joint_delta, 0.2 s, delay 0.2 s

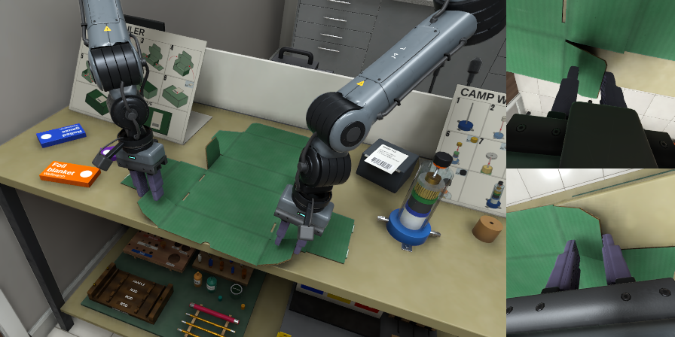R joints 75 42 -114 81 -49 -1 -42, 490 -275 50, 2 13 -99, -16 -98 -13, 31. L joints 76 6 -120 56 -51 10 -43, 542 54 51, -2 -13 -99, 15 98 -14, 31. Torso joints 592. Base. Camera 1032 44 599, -78 -13 -61, -23 97 8

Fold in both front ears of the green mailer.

R454534505460584561429499 L461540506467567551444499
